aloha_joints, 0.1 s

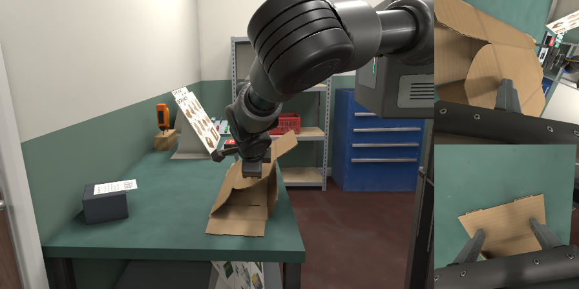R joints 89 33 -122 100 -48 -2 64, 493 -219 16, 0 18 -98, -100 -3 0, 85. L joints 88 51 -123 120 -12 5 -28, 430 136 120, 6 -79 -61, 3 -61 79, 0. Torso joints 810. Base. Camera 329 951 396, 24 -94 -24, -97 -23 -4
[1.538, 0.896, -2.154, 2.094, -0.207, 0.090, -0.489, 0.00, 1.555, 0.572, -2.137, 1.751, -0.845, -0.032, 1.112, 0.77, 0.810, 0.000, 0.000, 0.000]

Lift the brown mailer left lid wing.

[1.480, 0.887, -2.152, 2.123, -0.216, 0.015, -0.513, 0.00, 1.544, 0.572, -2.142, 1.745, -0.837, -0.040, 1.105, 0.77, 0.809, 0.000, 0.000, 0.000]
